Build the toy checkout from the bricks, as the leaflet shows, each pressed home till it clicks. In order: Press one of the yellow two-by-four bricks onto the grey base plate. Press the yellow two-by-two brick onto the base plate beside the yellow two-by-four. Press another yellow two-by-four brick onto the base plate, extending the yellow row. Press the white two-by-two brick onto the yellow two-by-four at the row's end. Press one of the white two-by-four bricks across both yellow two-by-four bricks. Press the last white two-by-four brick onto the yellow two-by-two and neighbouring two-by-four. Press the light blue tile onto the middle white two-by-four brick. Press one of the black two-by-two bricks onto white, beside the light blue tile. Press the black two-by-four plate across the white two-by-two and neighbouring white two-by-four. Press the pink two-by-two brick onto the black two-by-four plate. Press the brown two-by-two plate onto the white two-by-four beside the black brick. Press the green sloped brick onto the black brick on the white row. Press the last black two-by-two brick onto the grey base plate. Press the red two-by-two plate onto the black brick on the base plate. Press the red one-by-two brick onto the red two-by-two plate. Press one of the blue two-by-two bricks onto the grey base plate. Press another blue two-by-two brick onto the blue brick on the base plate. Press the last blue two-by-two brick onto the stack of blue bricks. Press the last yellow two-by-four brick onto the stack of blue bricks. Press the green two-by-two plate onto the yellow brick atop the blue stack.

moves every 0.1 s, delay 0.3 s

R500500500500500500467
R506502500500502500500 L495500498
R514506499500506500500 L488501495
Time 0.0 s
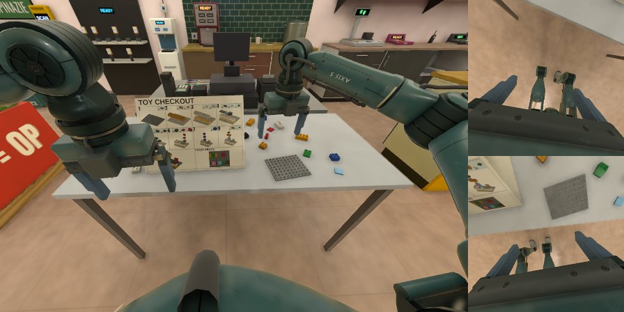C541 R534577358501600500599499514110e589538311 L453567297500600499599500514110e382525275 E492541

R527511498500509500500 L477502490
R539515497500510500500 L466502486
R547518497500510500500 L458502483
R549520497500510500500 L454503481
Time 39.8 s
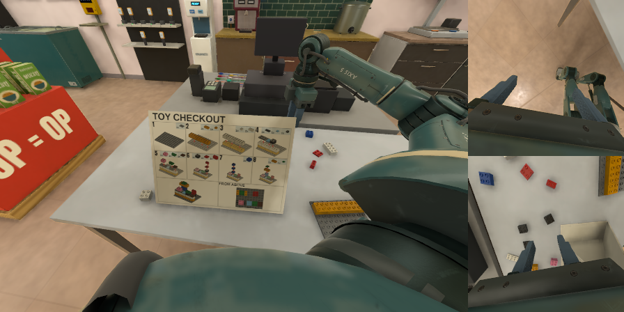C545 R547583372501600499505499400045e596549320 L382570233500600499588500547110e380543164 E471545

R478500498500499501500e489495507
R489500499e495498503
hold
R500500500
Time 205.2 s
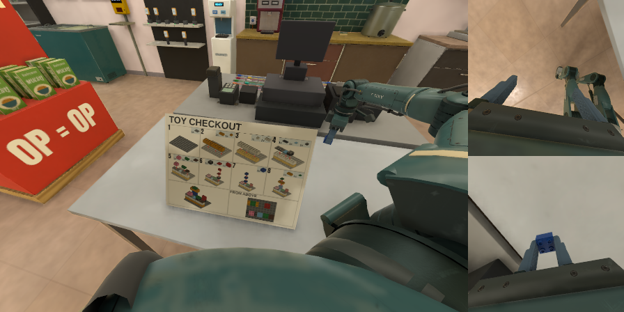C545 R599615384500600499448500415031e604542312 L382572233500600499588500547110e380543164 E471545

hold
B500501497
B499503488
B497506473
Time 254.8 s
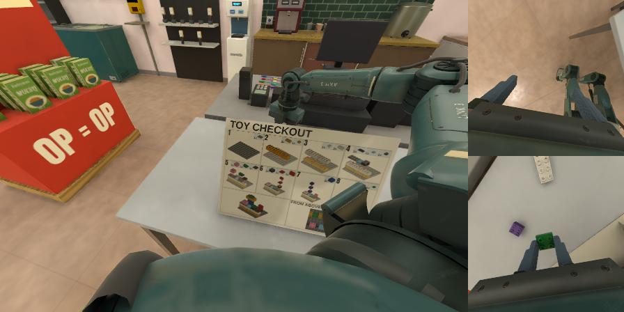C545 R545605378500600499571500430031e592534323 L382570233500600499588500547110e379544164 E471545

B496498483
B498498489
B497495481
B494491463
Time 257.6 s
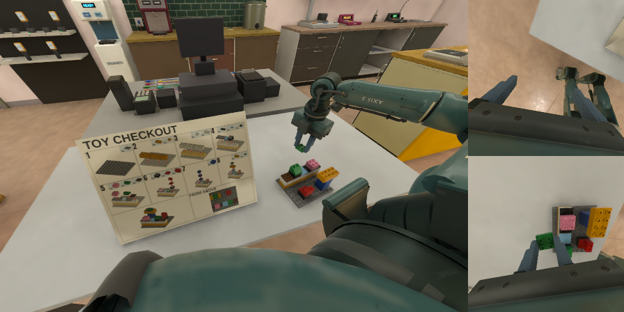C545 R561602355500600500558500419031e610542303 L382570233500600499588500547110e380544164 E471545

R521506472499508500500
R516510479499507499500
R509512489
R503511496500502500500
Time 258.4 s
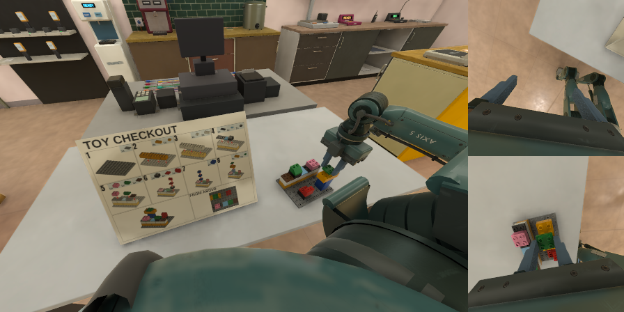C545 R575606334500600499543499410031e620555276 L382570233500600499588500547110e380544164 E471545

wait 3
R502501499
R504502499
hold
hold
R500500500
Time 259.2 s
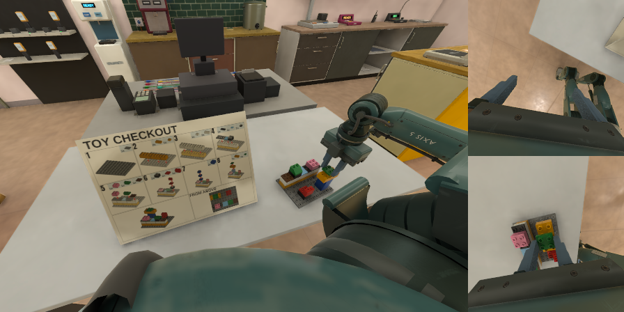C545 R576606334500600499543499410031e620555276 L382571233500600499588500547110e380544164 E471545

hold
R500500499
hold
R499499498
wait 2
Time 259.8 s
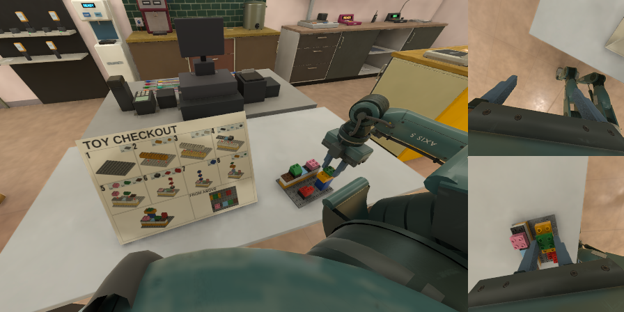C545 R576606334500600499543499410031e620555275 L382570233500600499588500547110e380544164 E471545

hold
R502503502e499505500
R503506503e499503501
R502510502e500501500
R500513500
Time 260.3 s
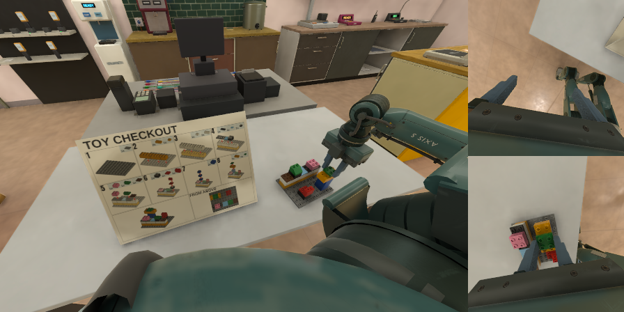C545 R576606334500600499543499410031e620555274 L382570233500600499588500547110e380544164 E471545

R500515500
R501517500
R501518500
hold
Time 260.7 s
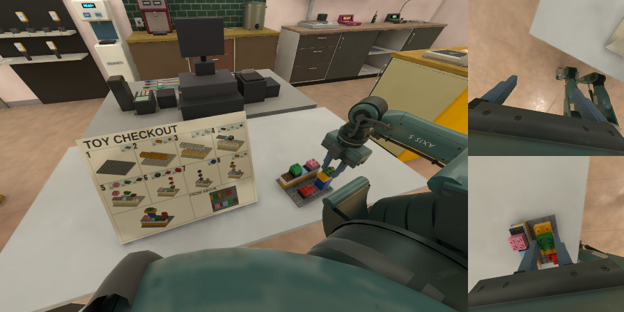C545 R577608335500600500544500410031e621556275 L382570233500600499588500547110e380544165 E471545

hold
R501513500
R501508499
R501504500
R500502500499500500514
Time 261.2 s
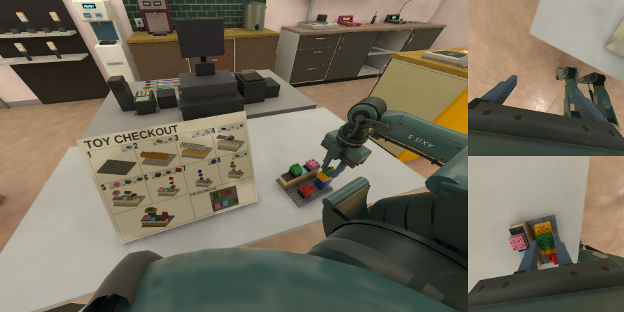C545 R577608335500600500544500410031e621556276 L382571233500600500588500547110e380544165 E471545

R500501500
hold
hold
R500498500
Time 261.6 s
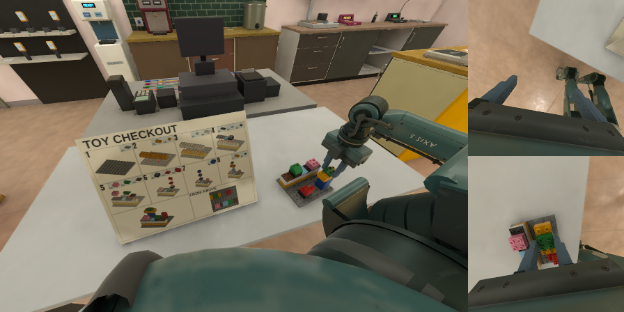C545 R576608334500600499543499410035e620555275 L382570233500600499588500547110e379544164 E471545

R500490500
R500479499500500500540e499503501
R500464500500500501540
R500452501500500501540e501491506
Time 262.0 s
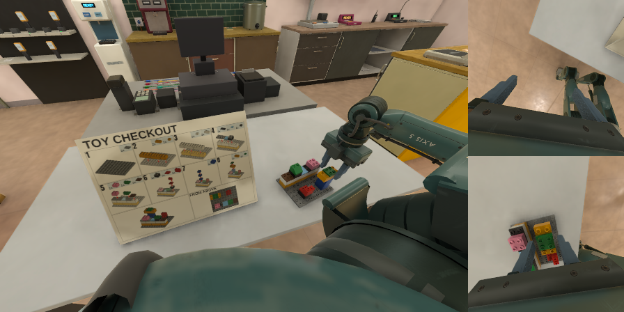C545 R576608334500600499543499410045e620555275 L382570233500600499588500547110e379544164 E471545

R501446504500500500540e500480513
R504447510500500500540e498476518
R510456523500500500532e497476521
R515469536
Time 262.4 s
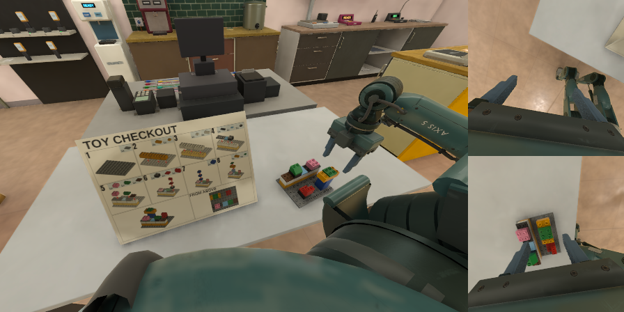C545 R577594334500600499543500410069e620554276 L382570233500600499588500547110e379544164 E471545

R519488545
R519503543
R506507512
R491502478
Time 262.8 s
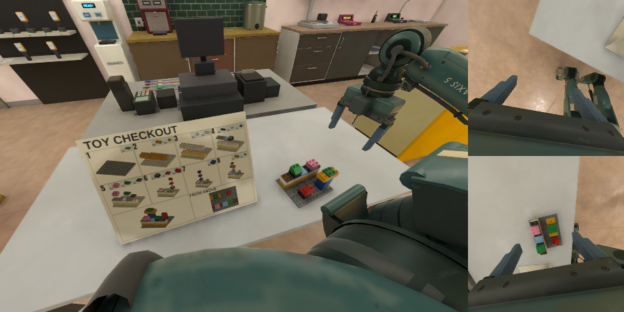C545 R581576343500600499543499410105e619546285 L382571233500600499588500547110e380544164 E471545

R482497459
R482496459
R486497468e506498482
R490498477e504494487
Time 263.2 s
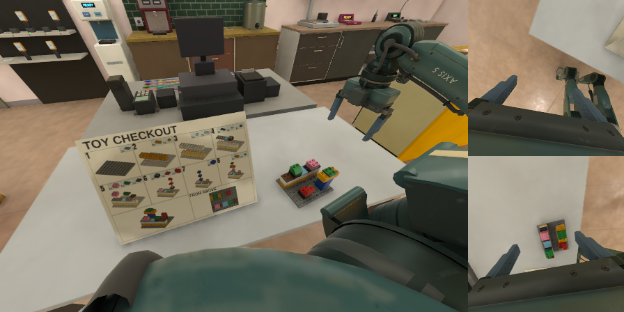C545 R583576349500600499543499410110e618544288 L382571233500600499588500547110e380544164 E471545

R495499488e503495492
R498500496
hold
hold
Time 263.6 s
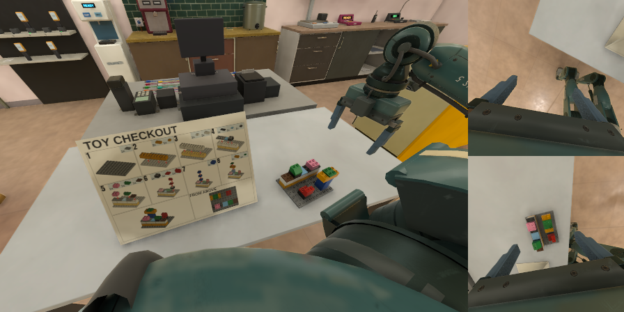C545 R577575335501600500543500410110e620544280 L382571233500600499588500547110e380544164 E471545

hold
hold
hold
hold
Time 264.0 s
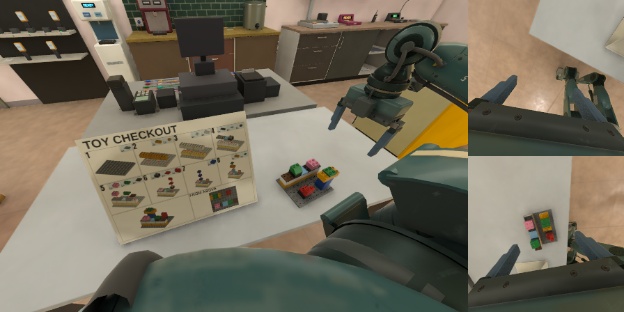C545 R576574334500600499543499410110e621543279 L382570233500600499588500547110e380544164 E471545

hold
hold
hold
hold
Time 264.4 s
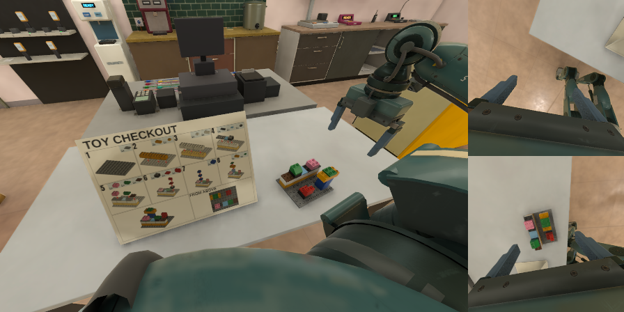C545 R576574334500600499543499410110e621543280 L382570233500600499588500547110e380544164 E471545

hold
hold
hold
hold
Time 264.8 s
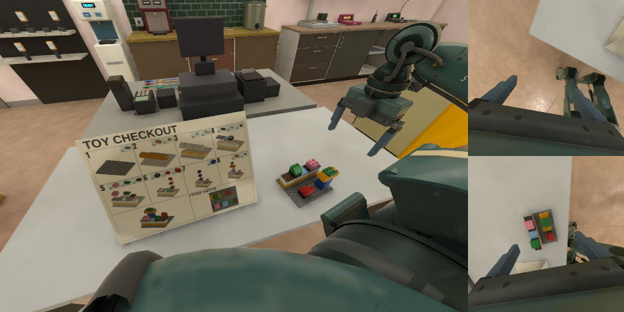C545 R576574334500600499543499410110e621543280 L382570233500600499588500547110e380544164 E471545

done
